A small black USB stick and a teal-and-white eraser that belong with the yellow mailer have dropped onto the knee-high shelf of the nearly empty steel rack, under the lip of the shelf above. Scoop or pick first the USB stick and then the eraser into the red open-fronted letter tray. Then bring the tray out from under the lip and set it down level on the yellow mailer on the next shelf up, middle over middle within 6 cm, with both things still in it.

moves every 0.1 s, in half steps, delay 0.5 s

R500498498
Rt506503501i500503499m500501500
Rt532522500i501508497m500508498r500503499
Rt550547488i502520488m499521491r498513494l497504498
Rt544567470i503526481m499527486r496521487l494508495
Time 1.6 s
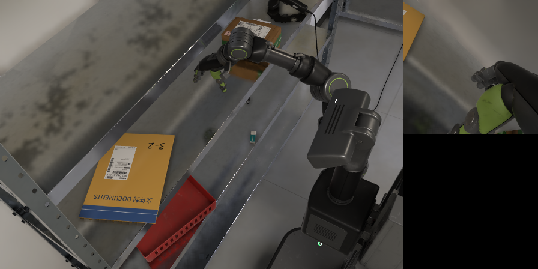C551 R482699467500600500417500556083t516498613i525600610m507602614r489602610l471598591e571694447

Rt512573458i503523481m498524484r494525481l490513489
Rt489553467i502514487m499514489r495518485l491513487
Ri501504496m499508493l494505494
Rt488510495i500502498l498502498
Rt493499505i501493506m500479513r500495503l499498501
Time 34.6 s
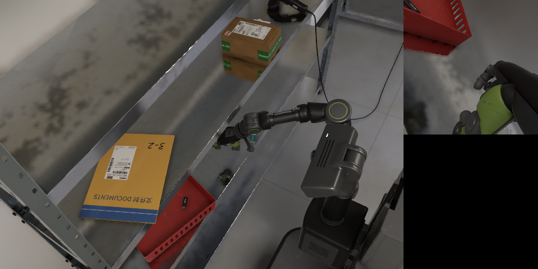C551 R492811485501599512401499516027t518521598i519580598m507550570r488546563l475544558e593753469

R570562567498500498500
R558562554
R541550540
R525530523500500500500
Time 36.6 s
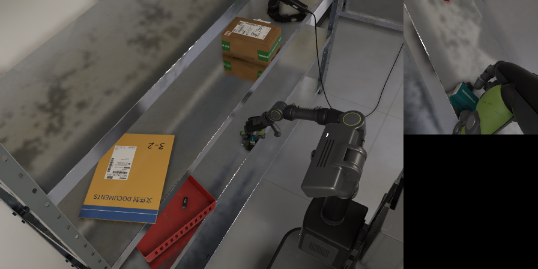C551 R520835514501600507401500515027t518521598i519580598m507550570r488546563l475544558e608771470

hold
Ri501495500
Rt500502500i501495500
Rt500502500i501495500
Rt500502500i500495500
Rt500503500i500495500
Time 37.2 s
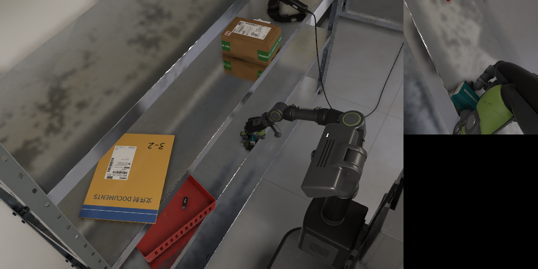C551 R520836514501600507401500515024t518523597i519577597m507550570r488546563l475544558e608771470

Rt500503500i500495499
Rt500504500i501495499
Rt500504500i501495499
Rt500500499i500499500
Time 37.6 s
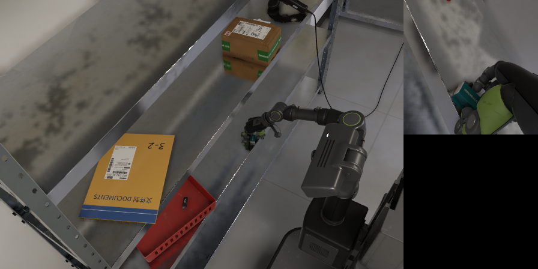C551 R520836514501600507401500515018t518527597i521571597m507550570r488546563l475544558e608771470

Rt500502499i500498499m500500499r500500499l500500499
Rt501504498i501497498m500500497r500500498l500500498
R500498500
R500490500t501504499i501495498m500500497r500500498l500500498
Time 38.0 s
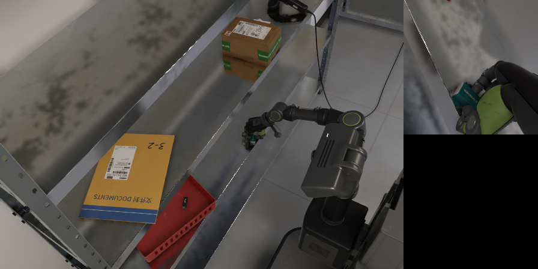C551 R520836514501600507401500515012t518530597i521566597m507550570r488546563l475544558e608771470

R500480500t500503499m500500497r500500498
R498468498i500494498r500500498l501500498
R498464498m500500497r500500498
R500464498
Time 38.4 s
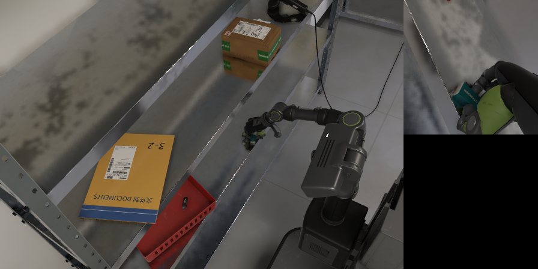C551 R520836514501600507401500515010t519531597i521566597m507550569r488547562l474544557e608771470

R500468498m500500498r500500498l500500498
R500478498
Rm500500498r500500498l500500498
hold
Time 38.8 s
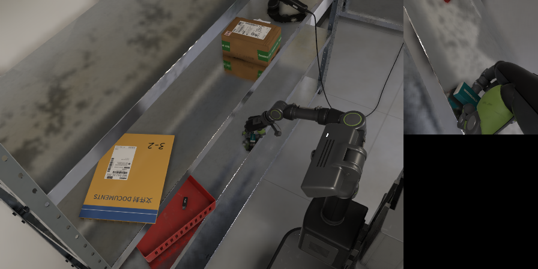C551 R520833514501600507401500515010t519532597i521566597m507550565r488547560l475544555e609771470

hold
Rm500501499r500501499
hold
R500500500
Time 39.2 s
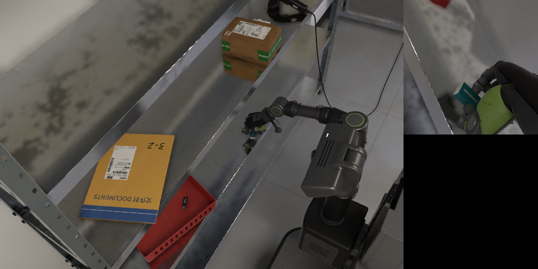C551 R520827514501600507401500515010t519532598i521566598m507550563r488547558l475544553e610771469

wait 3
R488488486
R475478475498502500500
R459462458
R448454447498504500500e479474505
R436448435498504500500e473464505
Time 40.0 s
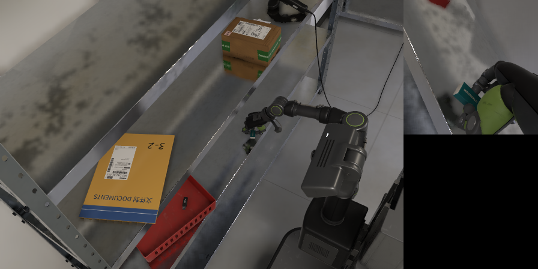C551 R520828514501600507401500515010t519532598i521566598m507551561r488547556l475544552e610771469

R426448428496504501500
R421454423496504501500
R418462419496504501500
R416474417496504501500
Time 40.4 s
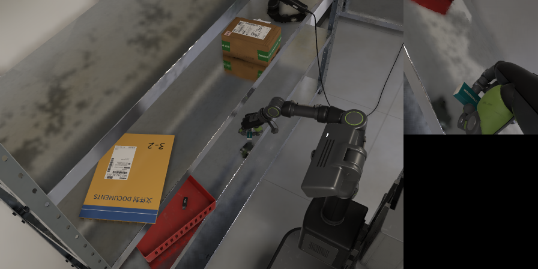C551 R515823509501600506401500516010t519532598i521566598m507551561r488547556l475544552e609769470

R414484415494504503500
R414492415494506503500e423458490
R412496414496506503500e417462485
R414498416496506501500e414468481
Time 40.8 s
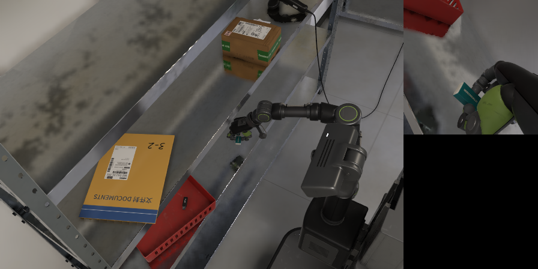C551 R502814496501600504402500519010t519532598i521566598m507551561r488547556l475544552e602760470

R414498416496504501500
R414498416496504503500
R414498415496506503500
R414498416496506503500
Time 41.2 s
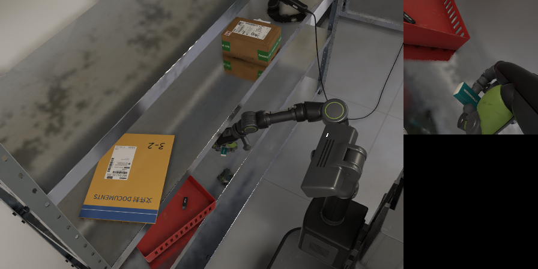C551 R485811479501600500402501522010t519532598i521566598m507551561r488547556l475544552e588750469

R414498416496506503500e415498457
R414498416496506503500e417508455
R416500417496506503500
R416502417496504503500
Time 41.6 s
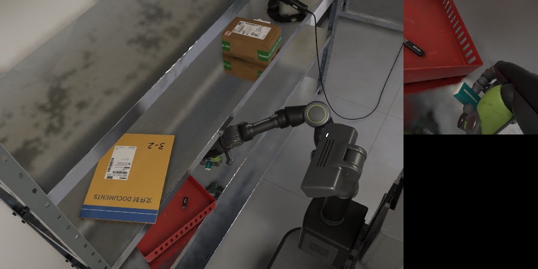C551 R469812463500600497403501525010t519532598i521566598m507551561r488547556l475544552e571744464

R417508421496504503500
R423522426498504504500
R432538435498504502500
R444556447
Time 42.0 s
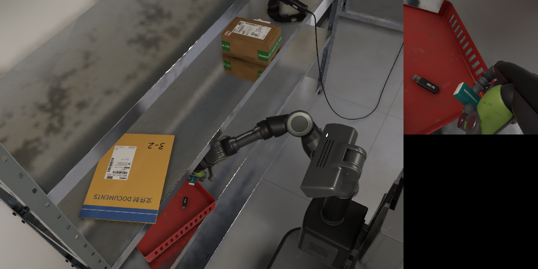C551 R453812447499600494404501529010t519532598i521566598m507551561r488547556l475544552e554743455

R455568458500502502500e450560461
R467572472
R476568481
R483554490
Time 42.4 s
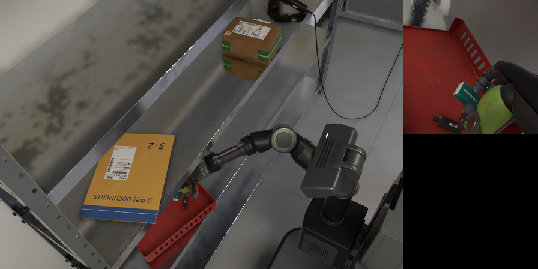C551 R438815431498600491405501531010t519532598i521566598m507551561r488547556l475544552e540747444

R491538493
R496518498
hold
hold
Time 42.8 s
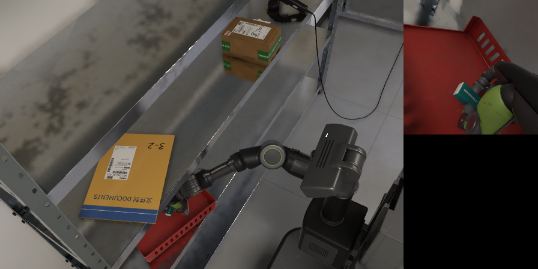C551 R430828423498599490405501532010t519532598i521566598m507551561r488547556l475544552e530758435

hold
hold
hold
R500498502
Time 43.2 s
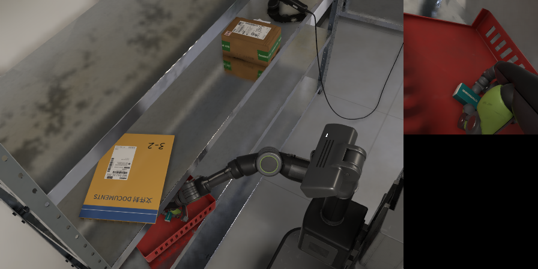C551 R428835421497600491405500532010t519532598i521566598m507551561r488547556l475544552e527764432

hold
hold
hold
Rt500501499i501497499
Rt501500500i500499500
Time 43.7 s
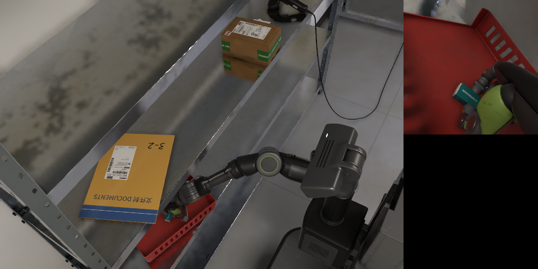C551 R428835422497600491405500532010t519532598i521566598m507551561r488547556l475544552e527764432

Rt500499500i500501500
Rt500498500i500502500
Rt500497500i500502500
Rt500497500i500503500
Rt500492501i499509500m500499504r500499502l500500502
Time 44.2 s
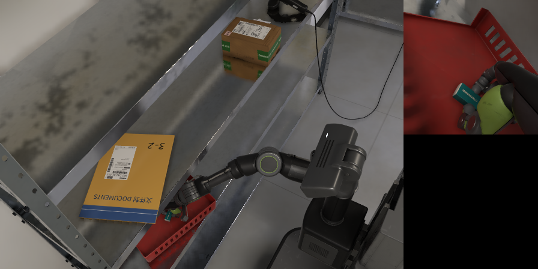C551 R428835422497600491405500532010t519532597i521566598m507551561r488547556l475544552e527764432

Rt499491501i498511500m500500505r500499504l500499503
Rt500494500m500500505r500499503l500500505
Rt500498499i499504499m500500505
Rm500500504r500500502
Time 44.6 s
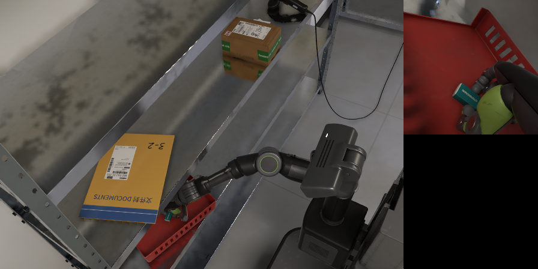C551 R428835422497600491405500532014t519529598i521568598m507551561r488547556l475544552e527764432

Rm500500504
R506490503500496502500l500500501
R511474509499490504500r499500503l499500501
R520452519501480506500
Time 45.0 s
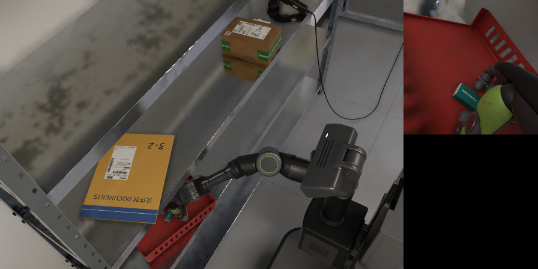C551 R428835422497600491405500532027t518521598i519579598m507550566r488546559l475543556e527764432

R529436528501472508500r500500502
R536430533501464508500
R538432535499460510500
R538442533499458510500
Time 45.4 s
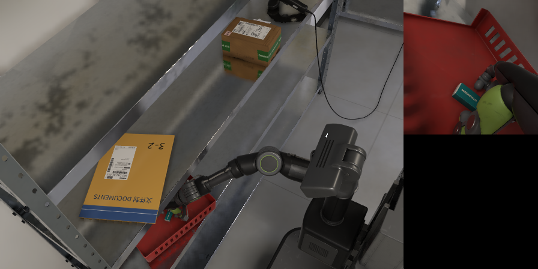C551 R429834422497599491405500531027t518521597i519580597m507550571r488546561l475544557e527764433

R536454535499458510500
R536468533499458510500
R536480535497458510500
R536490535495458509500
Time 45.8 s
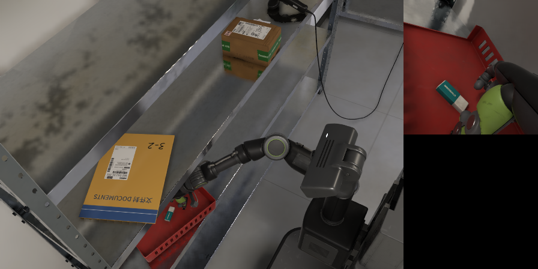C551 R434823428493599490401494513028t518521597i519580597m507550571r488546564l474544558e534756443

R536496535495460509500
R536496537495460509500
R538494537495458509500
R539492539493460509500
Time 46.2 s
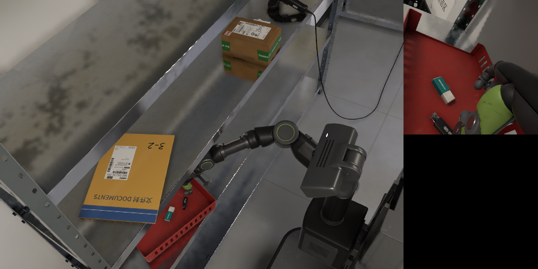C551 R440814434489599487402487485028t518521597i519580597m507550571r488546564l474544558e544758456

R543490542493460507500e511536507
R540486537493466505500e504526502
R530486530496474503500e496520499
R520490519498484502500e494508497
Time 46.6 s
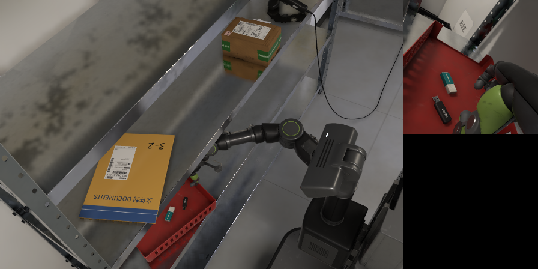C551 R447813441487597481410480461028t518521597i519580597m507550571r488546564l474544558e551768464

hold
R504498501500498500500
hold
hold
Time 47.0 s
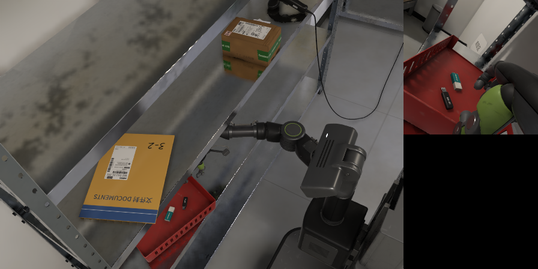C551 R454811449487596473423474442028t518521597i519580597m507550571r488546564l474544558e553775466

hold
hold
hold
R499498496
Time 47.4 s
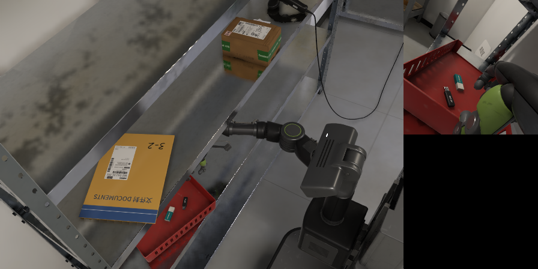C551 R456811450488595472426473438028t518521597i519580597m507550571r488546564l474544558e552776465

hold
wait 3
Rt500499503i500502505m499499504r500500501
Rt499494510i501509510m499502519r500497512l501499505
Rt498485514i503516511m499522537r499506535l500501521
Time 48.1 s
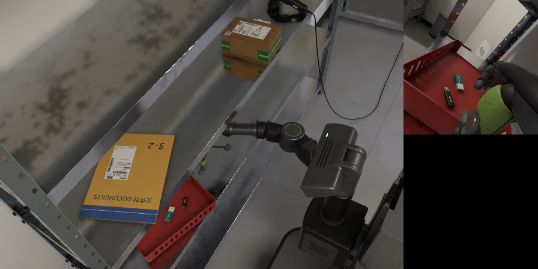C551 R456810450488595472426473438028t518521597i519580597m507550571r488546564l474544558e552776465

Rt498480512i505516507m500546537r498533546l498521536
Rt499483506i505508503m501548522r499553533l495548529
Rr501545511l496551511
Ri502501500m501513500r502524498
Rr502510497l501513495
R502500498t500503500i500498501m500498500r501499499l501500500
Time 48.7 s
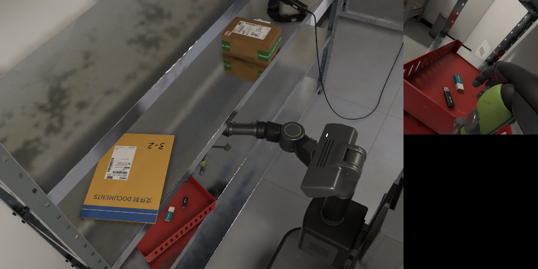C551 R456810450488595472426473438050t517511610i521594609m505560601r488546590l474542573e552776465

R502514498t500509500i500492502m500491499r500491500l501493503
R502530498t500512500i500490503m500489500r500486501l501491504
R501548496t500511500i500492502m500489500r500487500l501490504
R501558496500502500500t500511500i500492502m500488500r500488500l501490503
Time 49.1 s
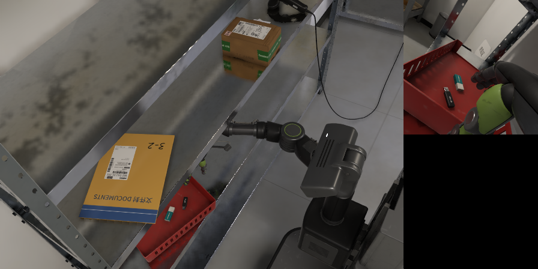C551 R456810450488595472426473438083t516498613i525599610m506601615r488597611l470595593e552776465

R500560498t500510500i500490502m500489500r500489500l500489503
R502556500t500510500i500489501m500488500r500495500l500491502
R500542500t500510500i500488501m500488500r500495500l500496501
R500530498t500510500i500494500m500495500r500496500l500498500
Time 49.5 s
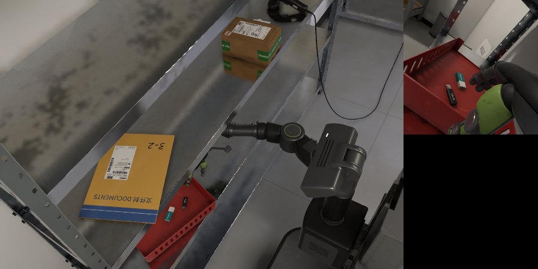C551 R456814450488595472426473438068t516508614i525592612m506592614r489587611l472587596e553777466

R500514498t500504500i500495500m500496500
Rt500504500i500497500l500499500
R500500498t500501500i499500500m500499500
Rt501509498i500498500m500497499
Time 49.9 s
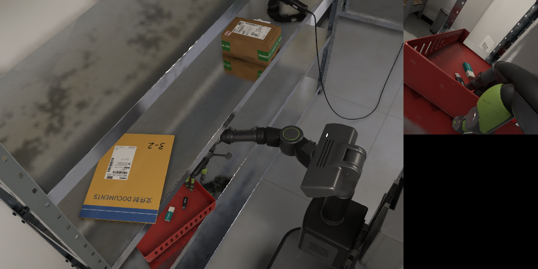C551 R456825450488595472426473439042t516520614i525578614m506577615r489576611l472575599e553781465

Rt500502500i500499500m500499500l500499500
Rt500505500i500495500m500495500r500495500
Ri500495499
Rt500505500m500495500r500494500l500501500
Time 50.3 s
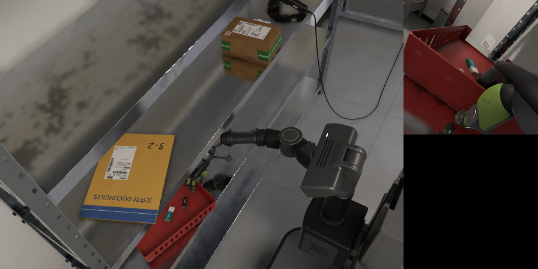C551 R456828450488595472426473439029t516526614i525572614m506572615r489572611l472573599e552783465

Rt500505500m500495500r500494500
Rt500505500i500502501m500495500r500494500
Rt500505500m500494500r500494500l500502500
Rt500501500m500494500r500494500l500504500
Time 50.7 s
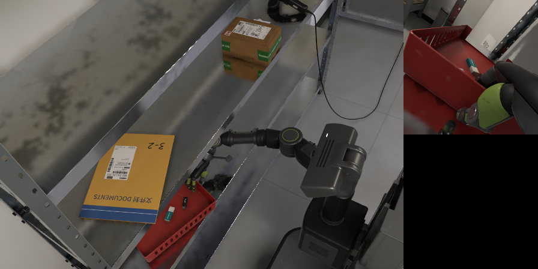C551 R456829450488595472426473439021t517531613i525569614m506569614r489569611l472572599e552783465

Ri500498500m500494500r500494500
Rm500494500r500495500
Ri500497500
Ri500496499
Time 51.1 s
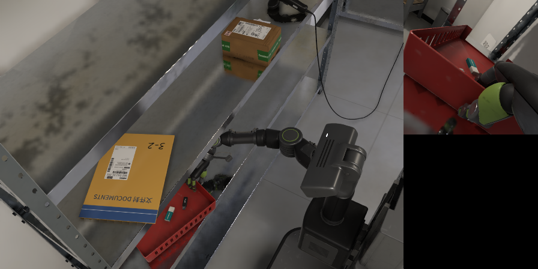C551 R456829450488595472426473439013t517536614i525568613m506563615r489562612l472573599e552783465

Ri500496499
hold
Ri500500501
hold
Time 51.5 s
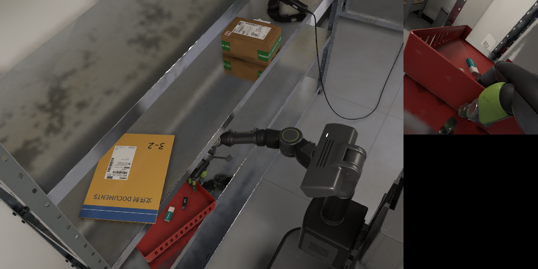C551 R456829450488595472426473439009t516536614i525567613m506556615r489556612l472576599e552783465

Ri500499500
Ri500495499
Ri500495499
hold
Rt500502499m500499499l500499500
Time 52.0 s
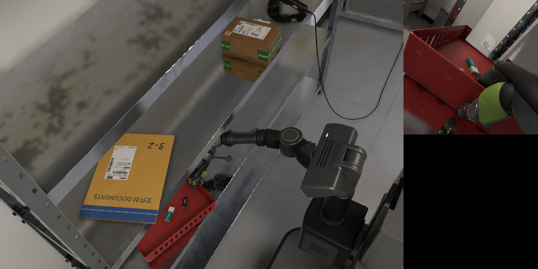C551 R456829450488595472426473439006t516536614i525564613m506554615r489555612l472576599e552783465

Rt501516494i499495498m500495497r500496499
Rt504529486i498488496m499491496l500498500
Rt506537478i498485493m499488494r500493497l500497500
R500496498l500497500
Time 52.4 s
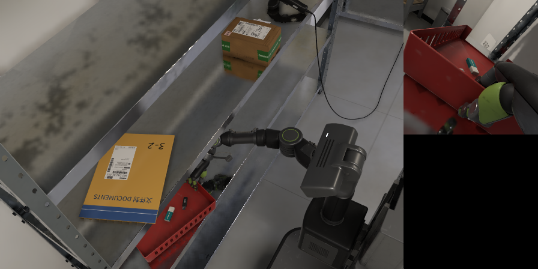C551 R456829450488595472426473439004t516536614i525559612m506554615r489555612l472576599e552783465

Rt507534479i499485493m500487493r500493497l500497500
Rl499497500
Rt507534480l499498500
Rl499498500
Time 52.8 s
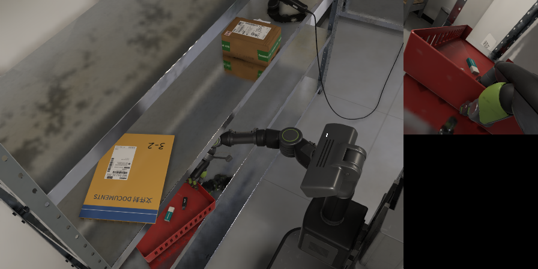C551 R456829450488595472426473439000t516540612i524555611m506554614r489554612l472571599e552783465

hold
Rl500499500
hold
R500496500
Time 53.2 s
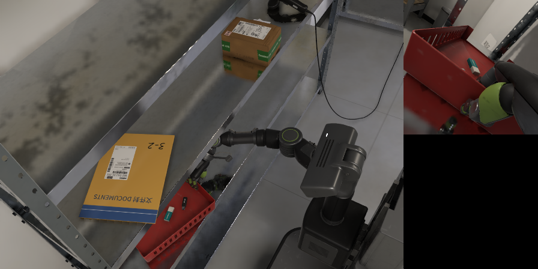C551 R456829450488595472426473438000t515541612i523555611m505553614r489553611l473564599e552783465

R500494500
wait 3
R500484498
R500472498500500502500
R502460498
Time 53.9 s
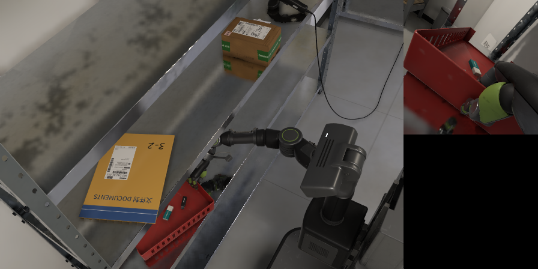C551 R456828450488595472426473439000t516541612i523555611m505553614r489553611l472561599e552783465

R506458497498500502500
R523456491498496504500
R543462481497492506500t507533481r499496499l500498500
R566474470497488506500e563502530
R582488460498484504500
